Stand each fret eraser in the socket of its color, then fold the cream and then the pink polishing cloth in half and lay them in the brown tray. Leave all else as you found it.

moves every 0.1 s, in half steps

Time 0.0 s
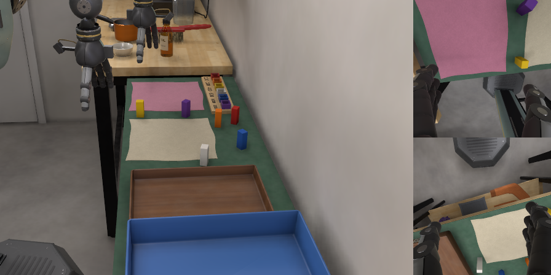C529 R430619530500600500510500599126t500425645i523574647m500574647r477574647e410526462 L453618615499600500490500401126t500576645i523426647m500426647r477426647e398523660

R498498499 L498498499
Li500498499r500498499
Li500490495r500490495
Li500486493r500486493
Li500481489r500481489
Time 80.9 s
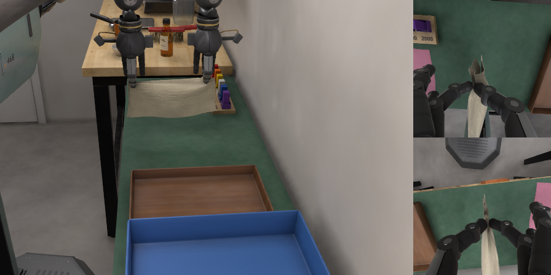C529 R454617546500600501492499600001t500499644i523578645m500517646r477578645e440525475 L503617552500600501509501400000t500496642i523423645m500479645r477423645e450528603

R495500497
hold
R496498499
hold
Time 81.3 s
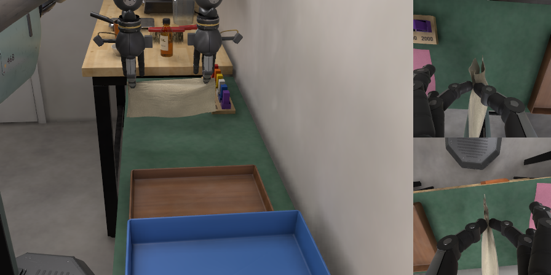C529 R453617546500600501492499600001t500499644i523578645m500517646r477578645e440525475 L503617552500600501509501400000t500496642i523423645m500479645r477422645e450528603

R498498499
hold
B502496497
B507486488
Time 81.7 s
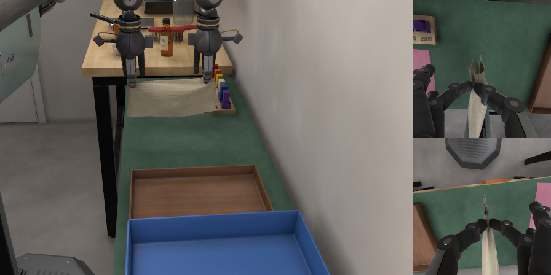C529 R454617545500600500493500600001t500499644i523578645m500517646r477578645e440525474 L503617551500600500509500400000t500496642i523423645m500479645r477422645e451528602

B513472475
B518459464
B521451457
B522449455
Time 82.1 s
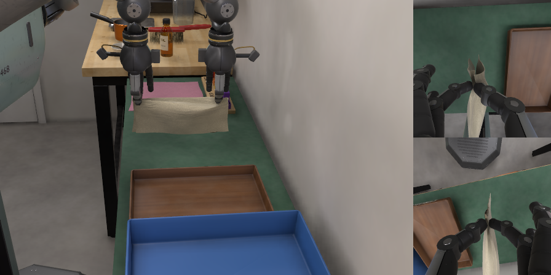C529 R461617513500600501504499600001t500499644i523578645m500517646r477578645e439525449 L511617514500600501497501400000t500496642i523423645m500479645r477422645e463528575

B521452457
B517460464
B511473475
B505488488
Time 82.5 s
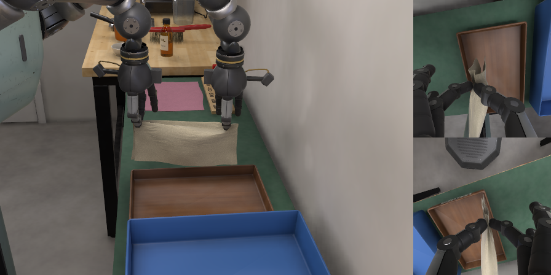C529 R464617487500600502513498599001t500499644i523578645m500517646r477578645e436525423 L514617482500600501488502401000t500496642i523423645m500479645r477422645e473528546

hold
hold
hold
hold
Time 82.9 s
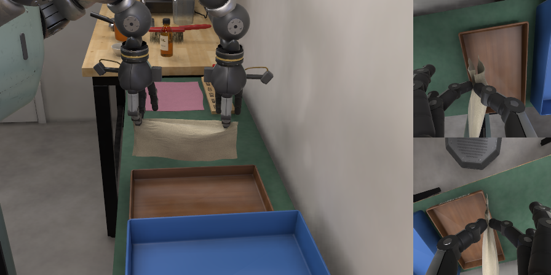C529 R464617490500600500513500599001t500499644i523578645m500517646r477578645e436525422 L514617486500600500488500401000t500496642i523423645m500479645r477422645e473528546

hold
hold
hold
hold
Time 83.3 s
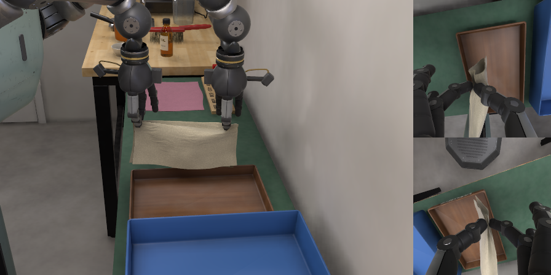C529 R464617488500600501513499599001t500499644i523578645m500517646r477578645e436525422 L514617484500600501488501401000t500496642i523423645m500479645r477422645e473528545

L497498503
hold
hold
hold
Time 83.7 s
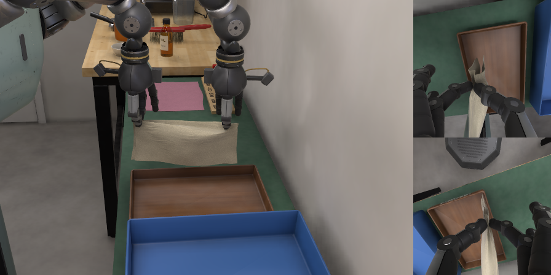C529 R464617488500600501513499599001t500499644i523578645m500517646r477578645e436525422 L514617484500600501488501401000t500496642i523423645m500479645r477422645e473528545

hold
hold
hold
L498498499
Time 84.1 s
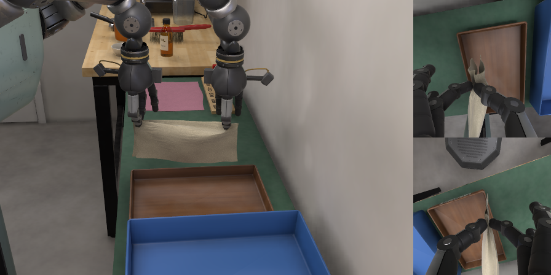C529 R464617489500600501513499599001t500499644i523578645m500517646r477578645e436525422 L514617484500600501488501401000t500496642i523423645m500479645r477422645e473528545

hold
hold
hold
hold
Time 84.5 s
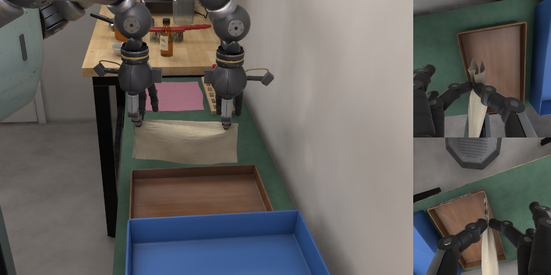C529 R464617488500600501513499599001t500499644i523578645m500517646r477578645e436525422 L514617484500600501488501401000t500496642i523423645m500479645r477422645e473528545

hold
hold
hold
hold
